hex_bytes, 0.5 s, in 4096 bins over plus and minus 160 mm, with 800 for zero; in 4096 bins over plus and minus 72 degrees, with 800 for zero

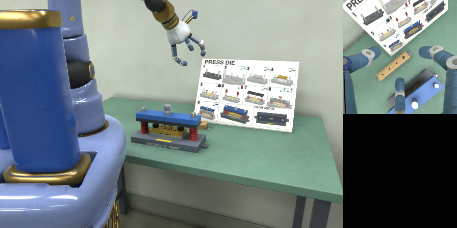R 76 147 1064, 50 76 42, 6 46 -89, 70, tips 0 -43 146, 37 21 146, -37 22 146. Base. Camera 469, -1 34 94, 100 3 0

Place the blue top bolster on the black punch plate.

8157E97F480880980982B800800800800800800800800800800800800
